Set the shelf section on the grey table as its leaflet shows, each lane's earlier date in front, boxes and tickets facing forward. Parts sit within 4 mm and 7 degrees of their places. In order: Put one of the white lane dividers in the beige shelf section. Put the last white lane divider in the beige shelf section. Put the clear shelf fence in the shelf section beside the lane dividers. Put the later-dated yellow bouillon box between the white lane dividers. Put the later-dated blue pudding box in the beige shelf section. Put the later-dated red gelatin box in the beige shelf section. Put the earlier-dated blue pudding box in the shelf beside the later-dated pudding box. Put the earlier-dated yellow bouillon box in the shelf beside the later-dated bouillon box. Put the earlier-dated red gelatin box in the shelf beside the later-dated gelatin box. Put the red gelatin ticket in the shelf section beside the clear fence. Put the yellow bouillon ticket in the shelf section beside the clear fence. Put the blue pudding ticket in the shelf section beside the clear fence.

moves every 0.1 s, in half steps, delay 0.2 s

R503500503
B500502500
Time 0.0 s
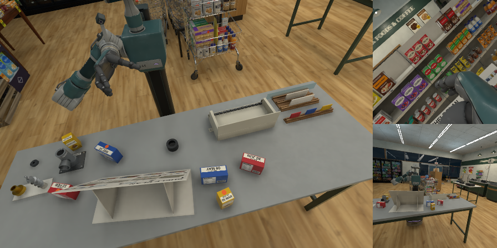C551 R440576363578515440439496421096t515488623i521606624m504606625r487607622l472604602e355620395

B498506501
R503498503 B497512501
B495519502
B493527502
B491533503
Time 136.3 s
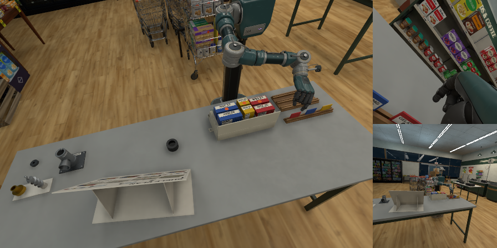C551 R618669401477589461513464408025t515518624i515574625m506544574r490540566l478539559e542624454

Rt500509500i500494500
Rt500501500i500497499
Rt501506498i502491497m500500499r500500498l501500499
Rt500503500i500499500m500499500r499500500l501500500
Rm500499500
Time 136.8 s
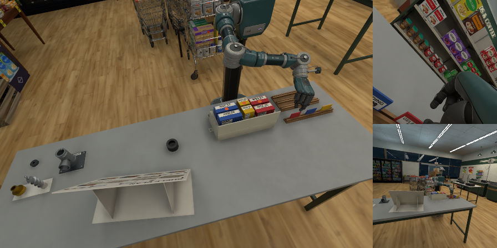C551 R618670401478589461513463408010t515528624i515562625m506544574r490540566l478539559e543625454

Rm500500501r500500501l500500501
R499498502t500503499i500496499m500501500
Rt501510497i502489497m500500497r500500497l500500498
Rt500501500i500501500m500500499r500501500l500501500
Rm500500501r500500501l500500501
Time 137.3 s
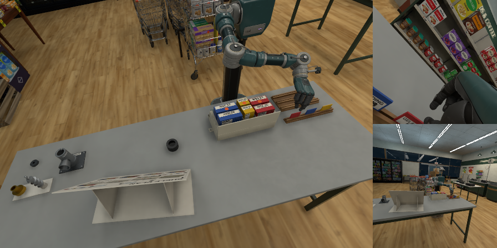C551 R618670401478589461513463408003t515533624i516559625m506544574r490540566l479539560e543625454

Rm500500502l500500501
R503510503
R503530503e508512502
R503548505e510518503
R503548503
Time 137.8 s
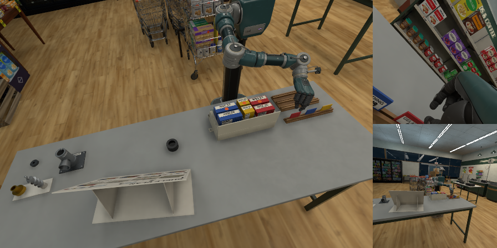C551 R618671401478589461513463408004t515533624i516561625m506544575r490540567l478539560e543625454

R501536503
R501518503
hold
hold
hold
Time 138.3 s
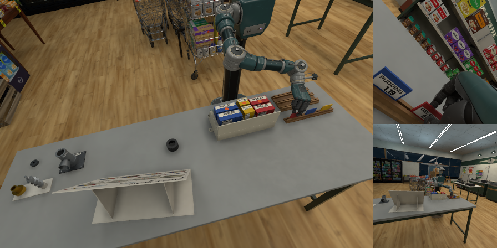C551 R619680401478589461513463408004t515533624i516561625m506544575r490540567l478539560e545630455

Rt500505500i500496500
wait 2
Rt500504500i501496500
Rt500504500i501496500
hold
Rt500500499i500498500
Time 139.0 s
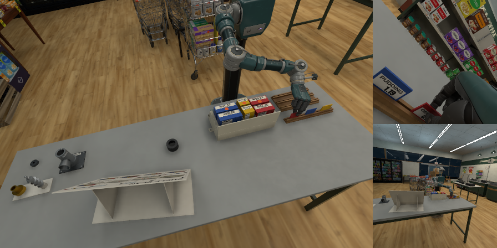C551 R619680401478589461513463408000t515538624i516557625m506544574r490540567l478539560e545630455

Rt500504498i500495498m500500499r500500499
Rt501508497i501491497m500500497r500500497l501500497
Rt501510497i501491496
Rm500500497r500500497
Rm500500497r500500497l501501497
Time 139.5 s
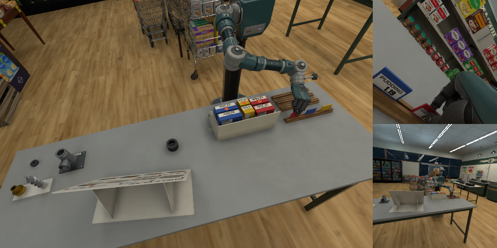C551 R619680401478589461513463408000t515539624i516554625m506544573r490540566l478539559e545630455

Rm500500497r500500497
Rm500500497r500500497
Rm500500497r500500497l500500498
R501496503
R501484503m500500497r500501497l500500498
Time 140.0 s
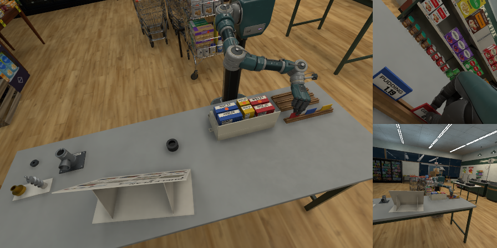C551 R619680401478589461513463408000t515540624i516554625m506544568r490540560l479540554e545630455

R498470506
R488462525m500500497l500501498
R473464552
R455472586m500501498r499501499e452488499
R441482611e441492502
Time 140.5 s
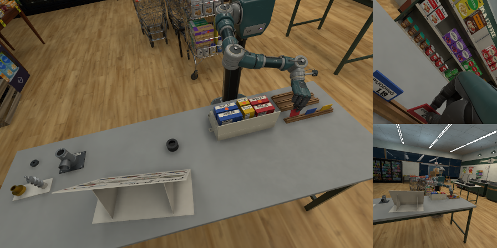C551 R617675404478589461513463408000t515540624i516554625m506544564r490541557l479540552e543628455

R430490625497500501500e439500506
R424494625r500502499l500501500e438510510
R413494615e431510513
R398494595e416504519
R383492544499500502500e387486531
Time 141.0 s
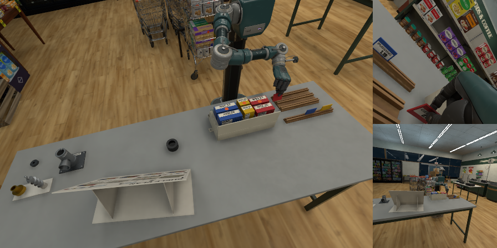C551 R600671431479589459514461409000t515540624i516554625m506545563r490542556l478541551e528627456

R375494496e363472546
R384498461500502500500e370470557
R407506455e394478556
R446512466
R476518484
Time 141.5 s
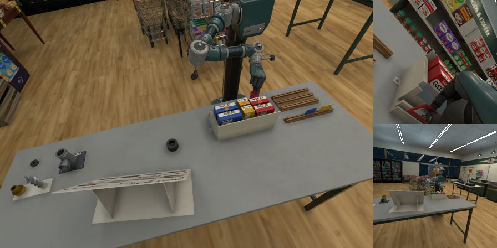C551 R572670435479588459513461409000t515540624i516554625m506545563r490543556l478542551e501623465

R495514496
hold
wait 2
R502500501
R503502499498500499500
R506506496496502499500
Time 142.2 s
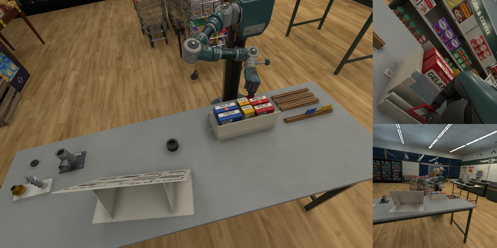C551 R567673431478588459514461409000t515540624i516554625m506545563r490543556l478542551e492623470

R506506496
R504508495498502499500
R502506494498502499500
R504508495
R504506495
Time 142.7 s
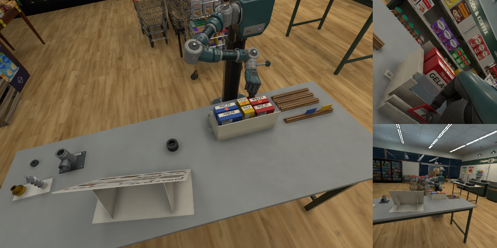C551 R567674429479588457512459410000t515540624i516554625m506545563r490543556l478542551e493624469

R503508497
R503508499
R503510499
R503510499
R503510499
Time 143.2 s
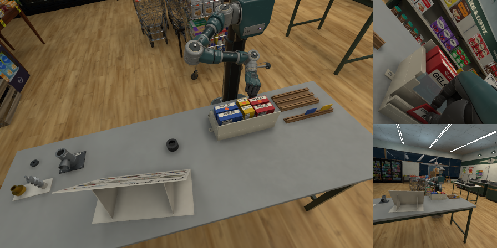C551 R568676428478588457511459410000t515540624i516554625m506545563r490543556l478542551e494625469

R503510499
R501508498
hold
hold
R501500503t502506498i501494498
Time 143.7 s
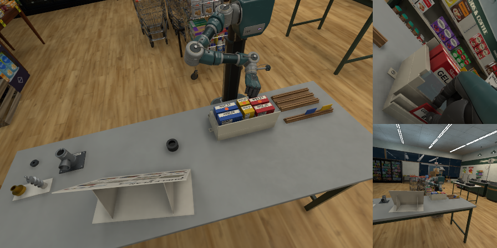C551 R568679427479588457511459410000t515541624i516554625m506545563r490543556l478542551e495626469

Rt500502499i500498499
R502498501t500499500i500501500
Rt500498500i500501500
R501496503t500498500i500502500
R501494503t500497500
R501484503t500496500i499503500e498486499
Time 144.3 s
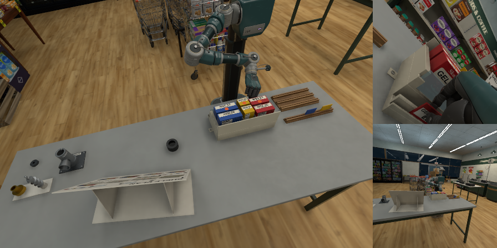C551 R568678427478588457511459410000t514539624i516556625m506545563r490543556l478542551e495626469

R505472504m500500502r500499502l500499501
R520462517t500497500i499503500m500498504r500497503l501498503
R540460534501500498500t501498500m500497506r500498506l501497504
R571468559502496492500i500502500m500500505r500500504l501499505e558506468
R596480573502496488500t501498501m500500504r500500503l500499504e585518458
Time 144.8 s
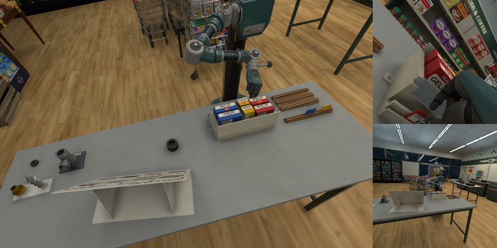C551 R570673429479588457511459410002t514534624i516559625m507544566r490541558l478540553e495624468

R620488559504494482500m500499503r500500502e602524457
R631492532504494480500m500499503r500500502l500500502e604526464
R632494496505492477500m500500502r500500502e590522476
R630496475504492476500m500501502r500500502l501500502e577518483
R624496454504492474500r500500502e564514489
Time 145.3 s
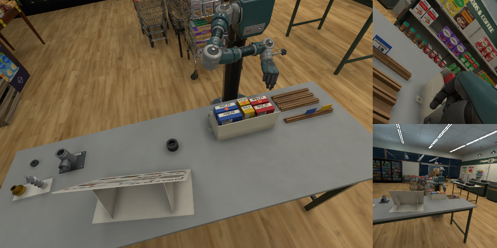C551 R597669440493591459510460409004t515532625i516561625m507542572r490541563l478539558e516628459

R623494443504490474500m500501502e563510493
R619494435502490473500r500499501e558508496
R620496434502490473500e564508497
R619498431502492475500e567510501
R619500431503492478500e577510504
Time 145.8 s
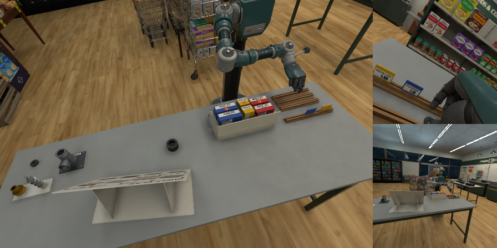C551 R629668428515592463509462408005t515532625i516561625m507544574r490540566l479539560e535631456

R609504436501494484500e577510508
R593506446500496487500e574508511
R564508464e555508511
R538510479e535506509
R514508490e513504504
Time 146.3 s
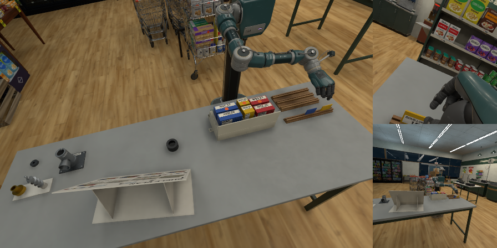C551 R656669413530590467508463407005t515532625i516561625m507544575r490540566l479539560e555633457

R503502497
hold
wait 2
R498520499501500498500
R499540497
R498552499
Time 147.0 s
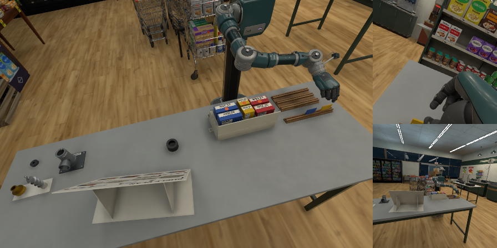C551 R659670411530589466508462408005t515532625i516561625m507544575r490540566l479539560e559634458

R499544502
R499528502
hold
hold
hold
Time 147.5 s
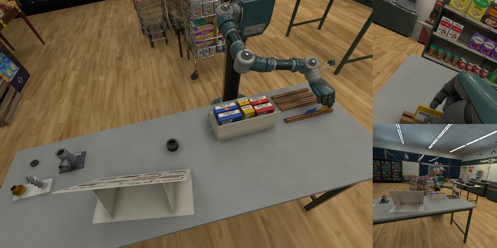C551 R659680410531589467507463407005t515532625i516561625m507544575r490540566l479539560e559639460

Rt500506500i500496501
hold
Rt500506500i501495500
Rt500505499i501492499
Rt500505500
Rt500502499i500497499
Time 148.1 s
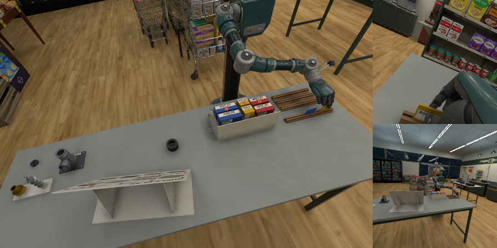C551 R659680410531589467507463407000t515537625i516557626m507544575r490540566l479539560e559639460

Rt501506498i501495498m500500498r500500499l500500499
Rt501511496i502491496m500500497r500500497l500500497
Rt501510496l501500497
Rt501510496i502490496m500500497r500500497
Rm500500497r500500497l501501497
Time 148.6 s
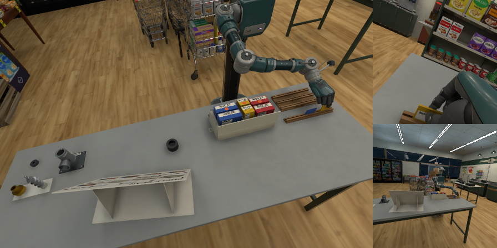C551 R659680410531589467507463407000t515540624i517554626m507544573r490540565l479539558e559639460

Rt500509497m500500497
Ri501491497m500500497r500500497
R501496503m500500497r500500497l500500498e501492498
R501484503e501486496
R501466503t501509497m500500497r500501498l500500498e498480493
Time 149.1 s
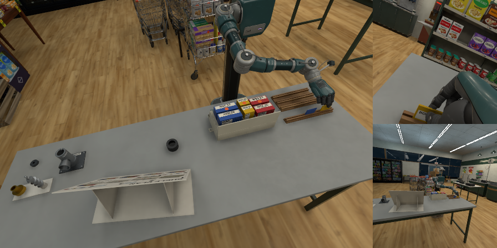C551 R659680410531589467507463407000t515540624i517554625m507544568r490540560l479540554e559639460

R499448502e494476492
R492434504e491470489
R471418518m500501498r499501499l500501499e468460483
R443418534502500501500
R413440550508498501500
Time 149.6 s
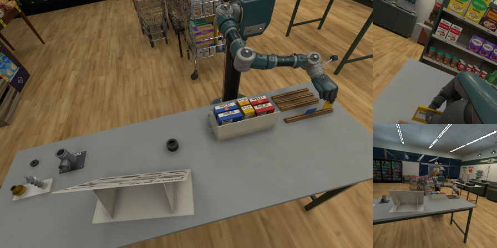C551 R659671410531589466507463408000t515540624i517553625m507544565r491541558l479540552e558634458

R390470561512496502500r500501499l500501499
R380492566518496504500e382494500
R379498568522494505500e382490508
R382498567525494506500e381488516
R382500567525494506500e378494526
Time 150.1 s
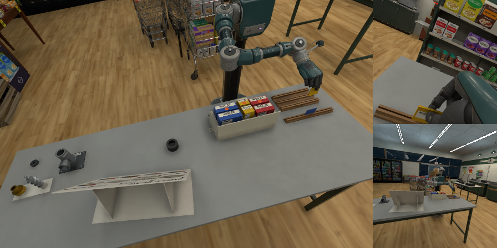C551 R637659422531591473509469405000t515540624i517553625m507545563r490542556l478541551e536629455

R379502568520494504500e379490537
R377502568513496504500
R373500556504500501500
R368500539494502500500
R365502509484504497500e361482605
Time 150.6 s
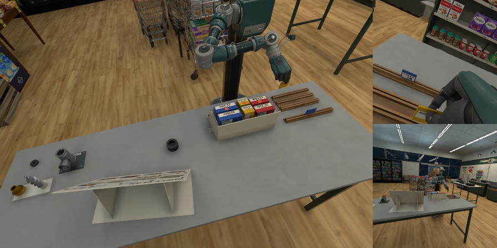C551 R606659439529595490515485402000t515540624i517553625m507545563r490542556l478541551e506626462

R367502482480506498500
R372504461480506498500
R375504451482506496500
R375510445486504498500
R378520448490504499500
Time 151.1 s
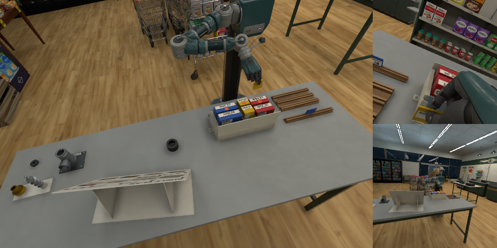C551 R573659439530593477511473404000t515540624i517553625m507545563r490542556l478541551e474623488

R405544461t502510497r500501499
R438564476
R474560490
R490540497500500500500
R501518503
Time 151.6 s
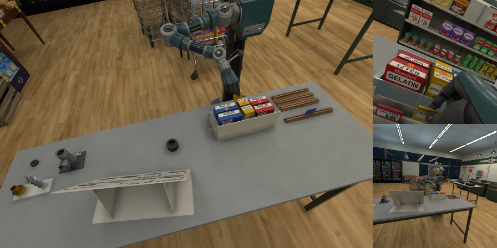C551 R548667427531590470508466406000t515540624i517554625m507545563r490543556l478541551e462617508

hold
hold
hold
R503500499
R503502497500504500500
R504504493500506500500
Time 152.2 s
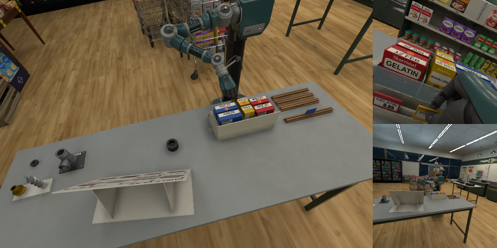C551 R546673426531590470508466406000t515540624i517554626m507545563r490543555l478541551e462618508

R506506494500506500500
R506506494498506499500
R504506493
R504506495
R504508495
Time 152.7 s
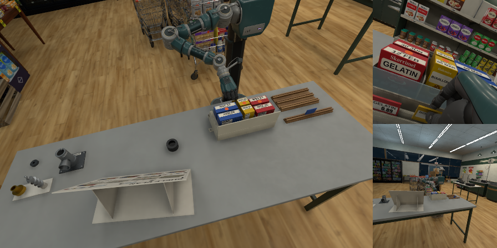C551 R547674424530590468503465406000t515540624i517554626m507545563r490543555l478541551e463620506

R503508499
R503510499
R502510501t503509497
R502510501
R501510498
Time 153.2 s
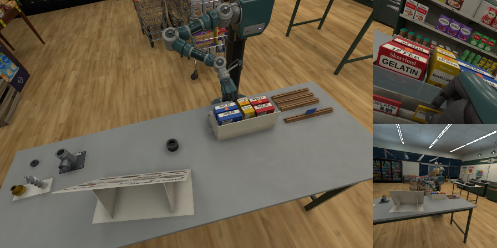C551 R547676423530590468503465406000t515540624i517554626m507545563r490543555l478541551e464621504

R503510499
R503508499
hold
hold
hold
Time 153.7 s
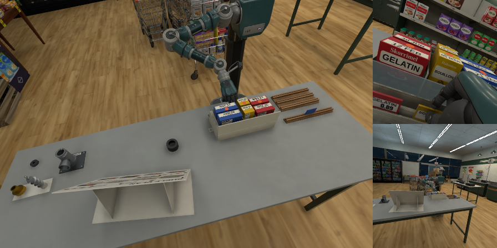C551 R547678422530590468503465406000t516541624i517554626m507545563r490543555l478541551e464622504

Rt501504498i500495498
R502498501t500499500i500499500
Ri500501500
R501496503t500499500i500502500
Rt500498500i500502500
R501494503t500497500i500503500
R501484503t500494500i499505500m500498503r500499504l500499503
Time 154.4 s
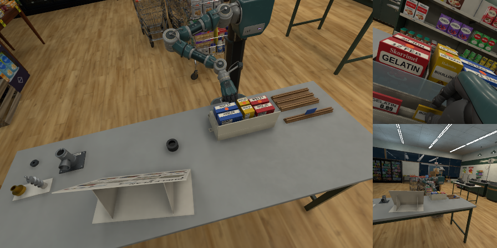C551 R548678422530590468503465406000t516539624i517556626m507545563r490543555l478541551e464622504

R505472504m500498504
R527462515501502503500m500499507r500498507l501498506e504490489
R555462530m500500506r500499504l500499503
R593470549503500509500m500500503r500500502
R619482561507498517500t499500501m499500502r500500502l500500502
